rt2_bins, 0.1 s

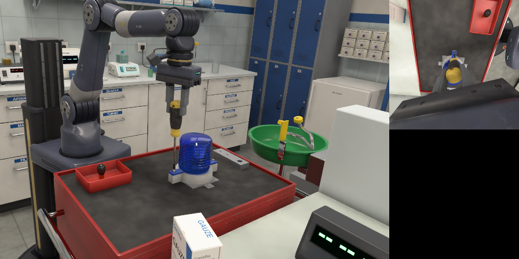R 549 -46 1113, -1 0 -100, -99 -12 1, 31. Camera 1087 -727 1358, -54 78 -33, 81 59 7

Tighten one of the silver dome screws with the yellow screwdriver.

0 129 128 128 129 128 172 205
